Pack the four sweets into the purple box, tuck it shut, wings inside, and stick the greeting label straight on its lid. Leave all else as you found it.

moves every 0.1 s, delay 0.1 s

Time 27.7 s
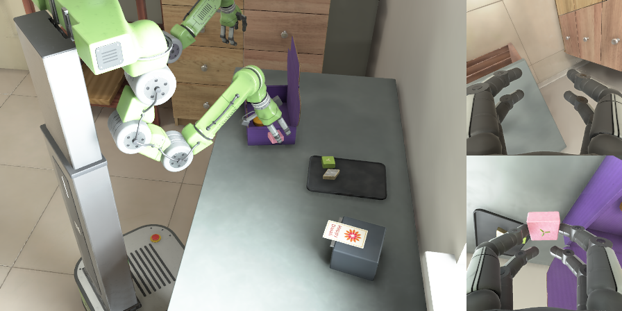C542 R536771590542589516463500593036t518474647i518526647m482516645r482484645e453760551 L502764736518593532547463580062t518539647i518461646m482461646r482539646e438740671

R491493561501487501500
R495494562500487500500
R498496562501487500500
R503500561501486500500
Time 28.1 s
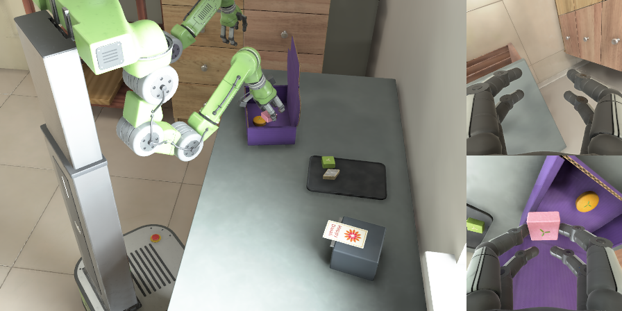C542 R532769616538590523447500585036t518474647i518526647m482516645r482484645e460758559 L502764736518593532547463580062t518539647i518461646m482461646r482539646e438740671

R507506558501485500500
R508515550501487499500
R507524539502490499500
R505535525502493499500
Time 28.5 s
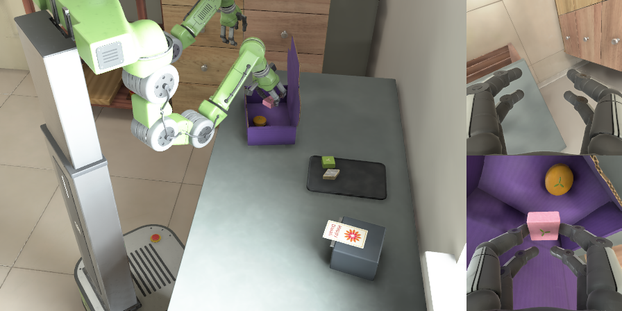C542 R535774640532590530431500573036t518474647i518526647m482516645r482484645e468755572 L502764736518593532547463580062t518539647i518461646m482461646r482539646e438740671

R503542514501495499500
R501540506
R500533501
R499522499501500500500
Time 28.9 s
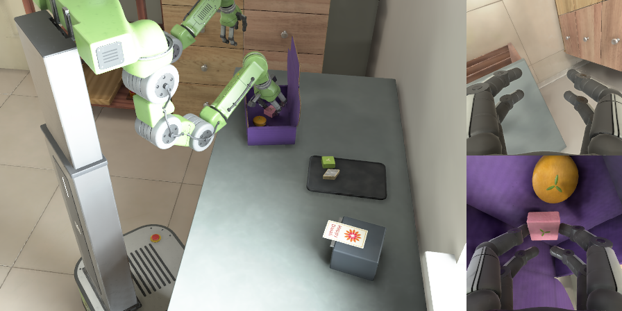C542 R536790646531589532427500569036t518474647i518526647m482516645r482484645e468760573 L502764736518593532547463580062t518539647i518461646m482461646r482539646e438740671

R499511498
Rt500505498i500492498m500502500r500498500
R500501499
hold
hold
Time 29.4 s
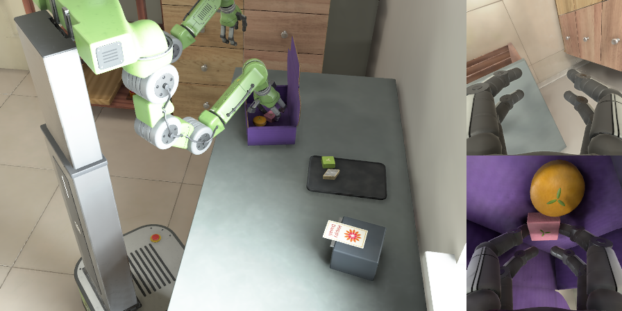C542 R536795646531589533427500569036t518474647i518526647m482518645r482482645e466762571 L502764736518593532547463580062t518539647i518461646m482461646r482539646e438740671

Rt500504499i500494499
Rt500501500i500498500
Rt500499500i500501500
Rt500499500i500501500m500501500r500499500
Rt500498500i500502500m500502500r500498500
Rt500497500i500502500m500503500r500497500
R499499499t500494500i500506500m500508501r500492501
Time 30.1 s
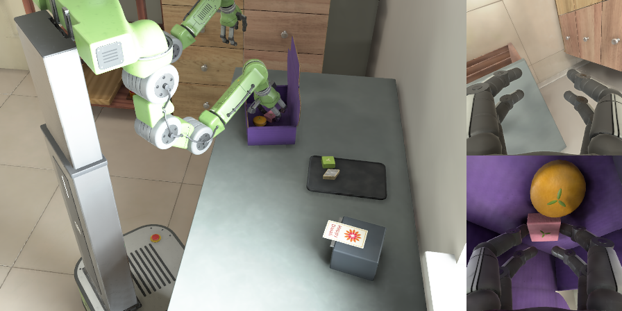C542 R536795646531589533427500569039t518472647i518528647m482519645r482481645e467762571 L502764736518593532547463580062t518539647i518461646m482461646r482539646e438740671

Rt500496500m500510501r500490501
Rt500499500i500505499m500509501r500491501
Ri500501500m500506501r500494501
Ri500499500
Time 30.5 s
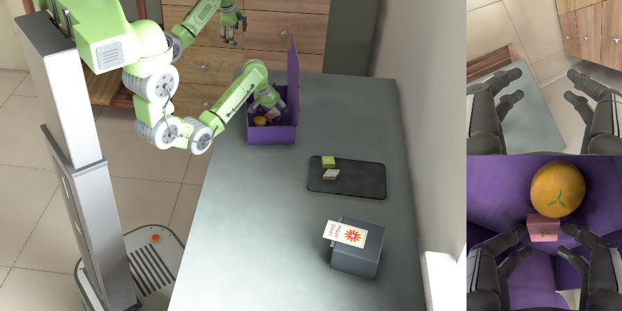C542 R536795646531589533427500569049t518468647i518533647m482528646r482472646e466762571 L502764736518593532547463580062t518539647i518461646m482461646r482539646e438740671

Ri500498500
Rm500501500r500499500
Rm500501500
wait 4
R500500498
hold
hold
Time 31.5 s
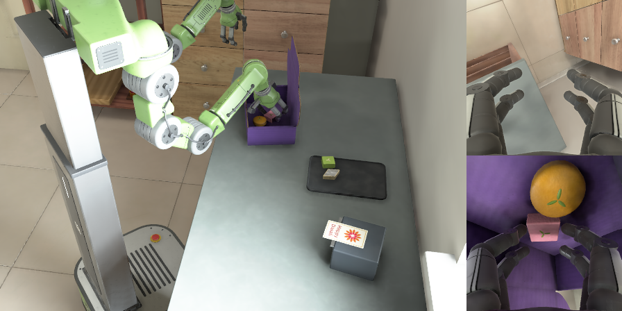C542 R536795646531589533427500569047t518469647i518532647m482531647r482469646e466762571 L502764736518593532547463580062t518539647i518461646m482461646r482539646e438740671

hold
R500492499t500498500i500502500m500503500r500497500
R500483499
R499471498t500498500
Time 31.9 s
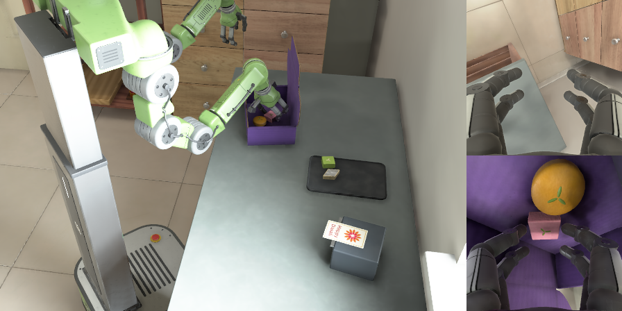C542 R537793646531589533427500569049t518468647i518533647m482532647r482468646e467762571 L502764736518593532547463580062t518539647i518461646m482461646r482539646e438740671

R498463495r500499500
R496460486500498500500
R493464475499497501500
R490474461499495501500
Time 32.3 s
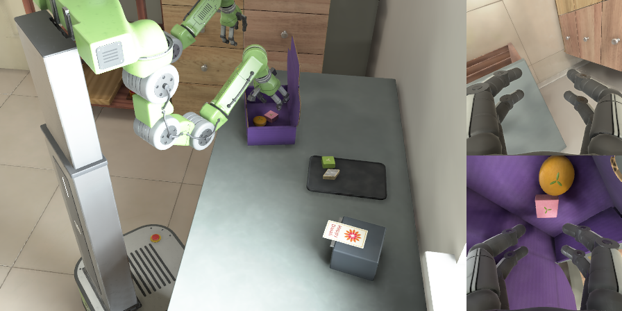C542 R535778642530589534426500567051t518467647i518534647m482534646r482466646e468758572 L502764736518593532547463580062t518539647i518461646m482461646r482539646e438740671

R488484450499494502500
R487490443498492502500
R488493440497491502500
R490494439497490502500
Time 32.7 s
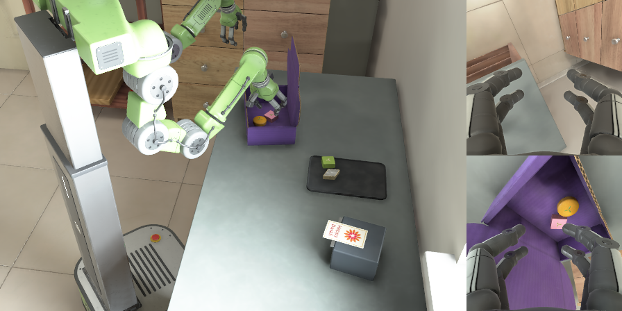C542 R530771617524590535419499558051t518467647i518534647m482534646r482466646e462758559 L502764736518593532547463580062t518539647i518461646m482461646r482539646e438740671

R493493439496489502500
R496492440496488502500
R500493443496487502500
R510498452496487501500
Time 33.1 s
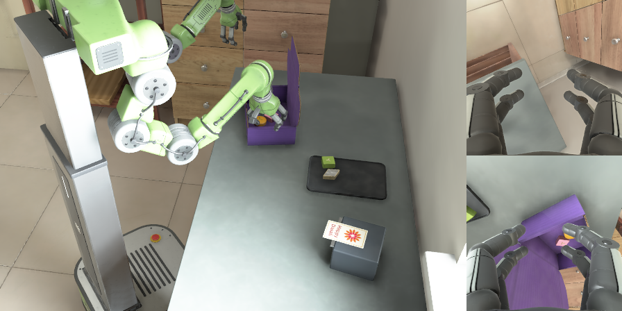C542 R528767594517592535411500545051t518467647i518534647m482534646r482466646e457754552 L502764736518593532547463580062t518539647i518461646m482461646r482539646e438740671

R520505465497487502500
R533512481497488502500
R544517494497489501500
R552519501497489501500
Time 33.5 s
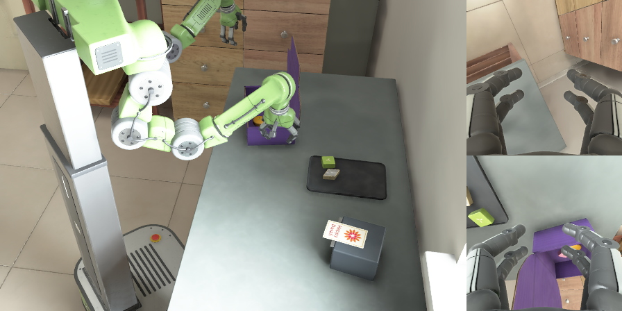C542 R539771582508594534404498527051t518466647i518534647m482534646r482466646e464747550 L502764736518593532547463580062t518539647i518461646m482461646r482539646e438740671

R557518503496490500500
R558516502495490499500
R556515501495491499500e551478509 Le501500501
R548514500496492498500
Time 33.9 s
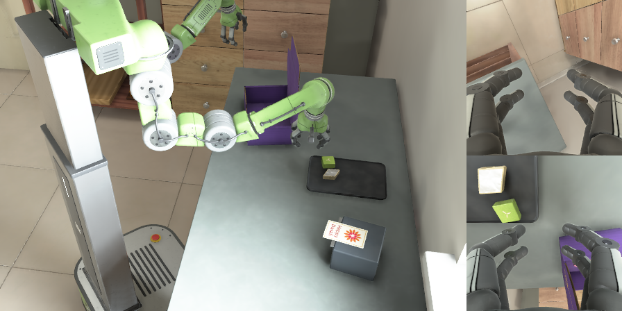C542 R563779583501596529401497511051t518466647i518534647m482534646r482466646e487743553 L502764736518593532547463580062t518539647i518461646m482461646r482539646e438740671

R538513500496494497500
R524511500497496498500
R513509500
R505505500
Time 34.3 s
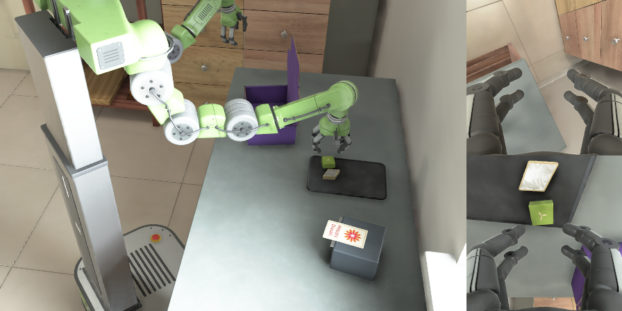C542 R578784583499597524400498503051t518466647i518534647m482534646r482466646e502735556 L502764736518593532547463580062t518539647i518461646m482461646r482539646e438740671

hold
hold
hold
hold
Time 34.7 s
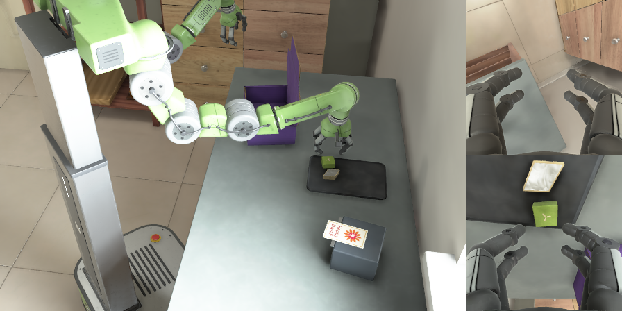C542 R579785583500597524400499503051t518466647i518534647m482534646r482466646e503735556 L502764736518593532547463580062t518539647i518461646m482461646r482539646e438740671

hold
R499500500
hold
R498499500
R498499500
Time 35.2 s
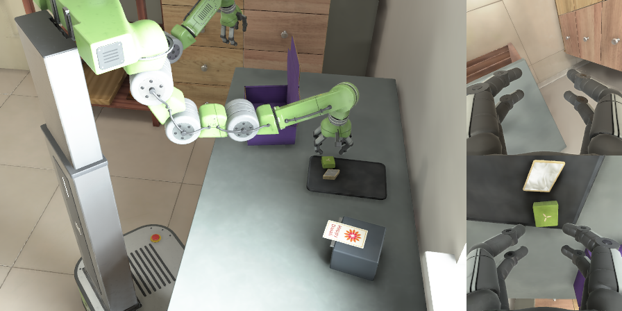C542 R579785583500597524400499503051t518466647i518534647m482534646r482466646e503735556 L502764736518593532547463580062t518539647i518461646m482461646r482539646e438740671

hold
hold
R498503500500499500500
R497508500
R497514500500498500500
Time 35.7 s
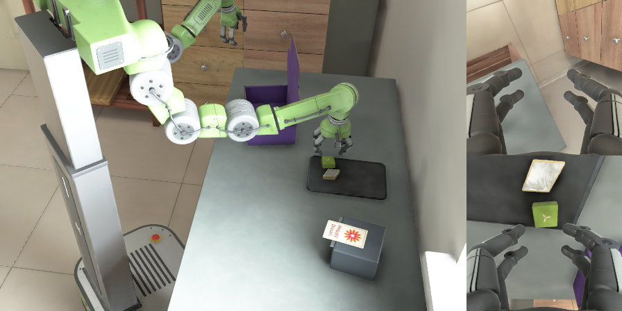C542 R579787583500597524400499502051t518466647i518534647m482534646r482466646e503735556 L502764736518593532547463580062t518539647i518461646m482461646r482539646e438740671

R497517500
R498516500500499499500
R498514500
R498509500
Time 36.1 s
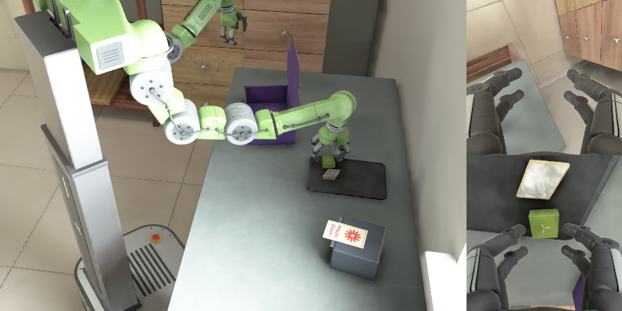C542 R578794584499597524400499500051t518466647i518534647m482534646r482466646e502738556 L502764736518593532547463580062t518539647i518461646m482461646r482539646e438740671

R498505500
hold
hold
R499499499
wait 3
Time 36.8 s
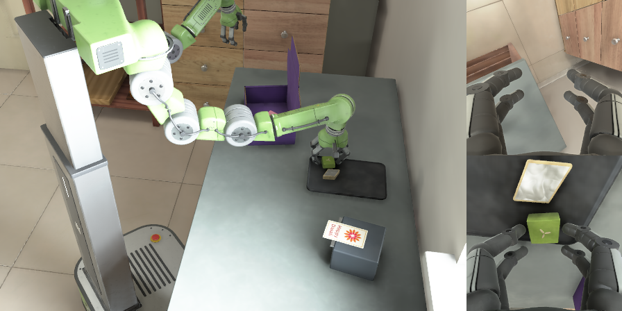C542 R578796583500597524400500500051t518466647i518534647m482534646r482466646e502740556 L502764736518593532547463580062t518539647i518461646m482461646r482539646e438740671

Rt500506500i500494500m500495500r500505500
Rt500512500i500489500m500489500r500511500
Ri500488500m500488500r500512500
Rt500503499i500495499m500495499r500505499
Rt500503498i500493497m500496498r500504498
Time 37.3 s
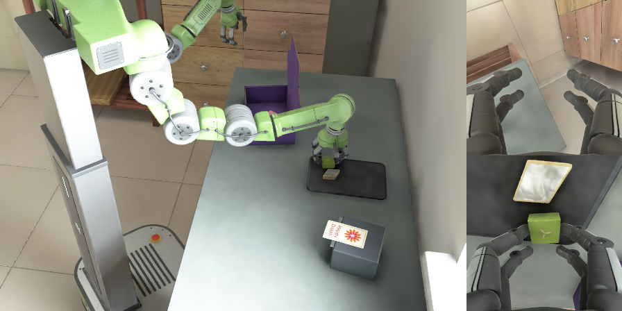C542 R578796583500597524400500500037t518475647i518528647m482524647r482476646e502740556 L502764736518593532547463580062t518539647i518461646m482461646r482539646e438740671

R499500500i500493498r500502499
Rt500508498i500491498m500495499r500505499
Rt500508499
hold
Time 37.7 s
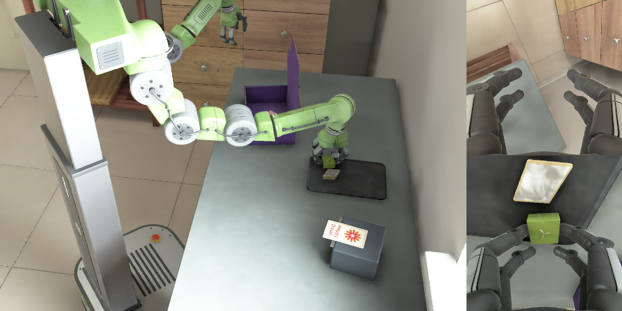C542 R578796583500597524400500500036t518474646i518527646m482520645r482480645e502740556 L502764736518593532547463580062t518539647i518461646m482461646r482539646e438740671

hold
hold
R498492500
R496484499
R489477499
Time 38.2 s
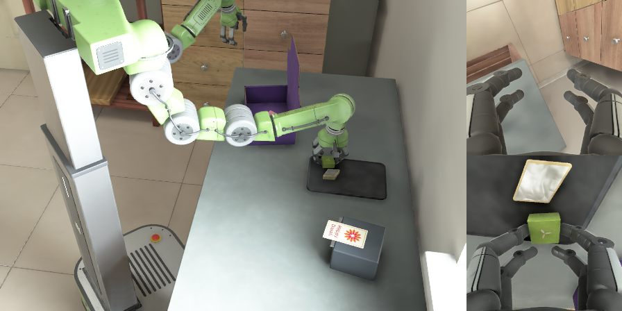C542 R578795584500597524400500500036t518475647i518527647m482518645r482482645e502740556 L502764736518593532547463580062t518539647i518461646m482461646r482539646e438740671

R479473498
R466470496
R455472494501499501500
R446476492
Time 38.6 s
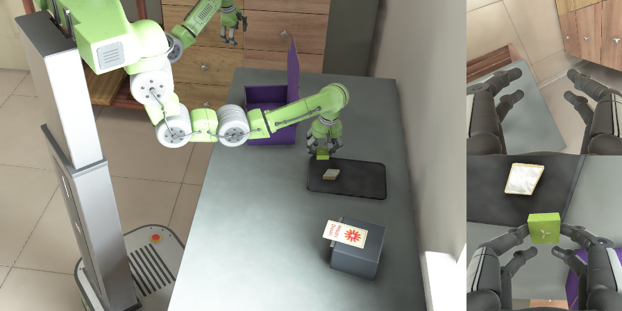C542 R569784582500597524400500501036t518475647i518527647m482518645r482482645e494740555 L502764736518593532547463580062t518539647i518461646m482461646r482539646e438740671

R441480490
R441483491499500502500
R444484494498499502500
R452486505e465498498
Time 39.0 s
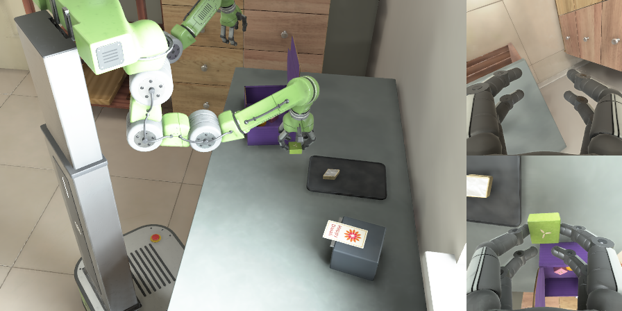C542 R545775578500597525400500500036t518475647i518527647m482518645r482482645e474741551 L502764736518593532547463580062t518539647i518461646m482461646r482539646e438740671

R463488518e478501502
R477491534
R488493548
R495495557501499501500
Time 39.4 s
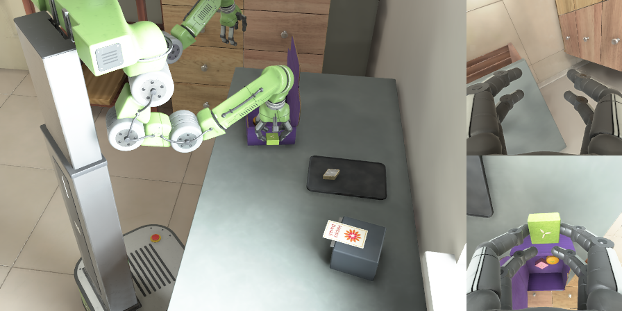C542 R529770586500597523400500500036t518475647i518527647m482518645r482482645e462741552 L502764736518593532547463580062t518539647i518461646m482461646r482539646e438740671

R498496561e519500524
R500498562e519496527
R500500563e518494529
R501502563e519497532 Le501499501
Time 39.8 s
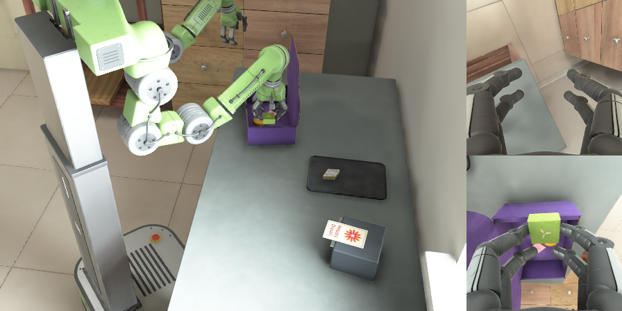C542 R528769612498597523400499499036t518475647i518527647m482518645r482482645e469741562 L502764736518593532547463580062t518539647i518461646m482461646r482539646e438741671

R502503562e520499535 Le501498501
R503505562501499499500
R504508560
R503516551
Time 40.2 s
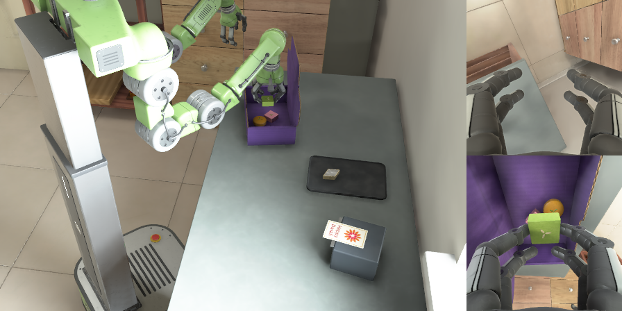C542 R529771639498597523400499498036t518475647i518527647m482518645r482482645e477739577 L502764736518593532547463580062t518539647i518461646m482461646r482539646e438741671

R501525540502500499500
R501535526
R501541513
R500540504
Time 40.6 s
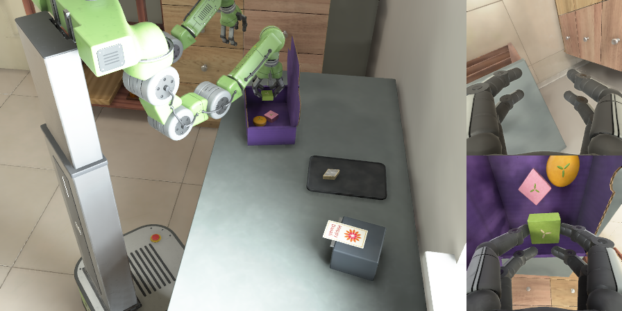C542 R530781658498597523400499497036t518475647i518527647m482518645r482482645e481741588 L502764736518593532547463580062t518539647i518461646m482461646r482539646e438741671

R500534500
R500522498
R500511498
R500504499
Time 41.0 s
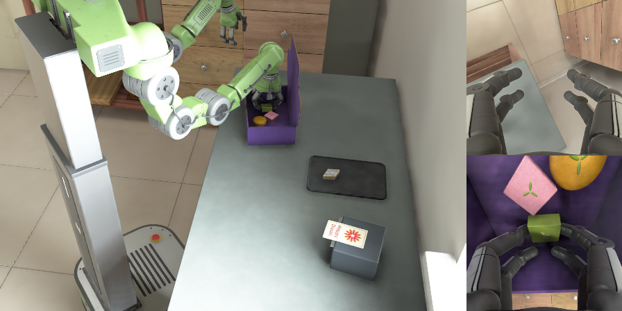C542 R530796659499597524400499497036t518475647i518527647m482518645r482482645e480747587 L502764736518593532547463580062t518539647i518461646m482461646r482539646e438741671

hold
hold
Rt500503499i500495499
Rt500501500i500499500
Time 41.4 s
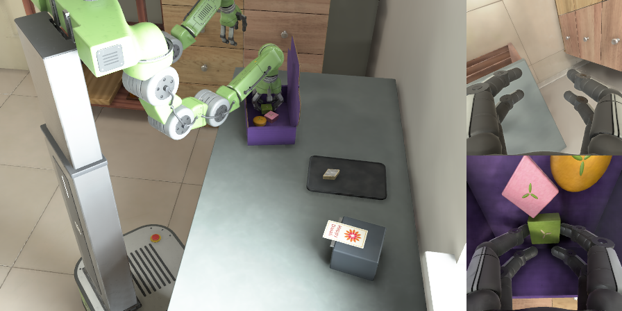C542 R530796659499597524400499498036t518475647i518527647m482518645r482482645e480747587 L502764736518593532547463580062t518539647i518461646m482461646r482539646e438741671

Rt500499500i500501500m500501500r500499500
Rt500498500i500502500m500502500r500498500
Rt500497500i500502500m500503500r500497500
Rt500496500i500503500m500504500r500496500
